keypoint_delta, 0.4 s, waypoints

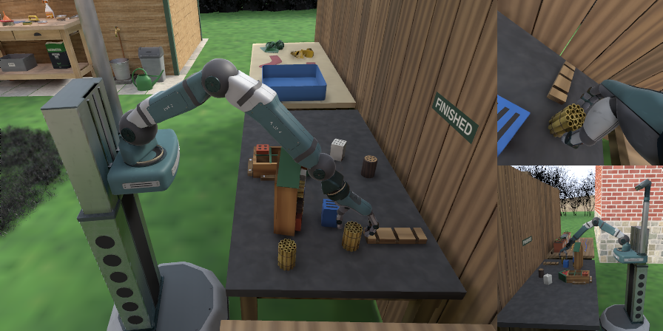R 293 700 709, 0 100 0, 95 0 -31, 63, tips 15 8 125, 21 86 125, 4 86 126. Base. Camera 1599, -2 55 83, 100 3 0

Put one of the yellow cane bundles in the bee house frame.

R500501500505500499496500501t500503500i500496500m500496500 B500500500
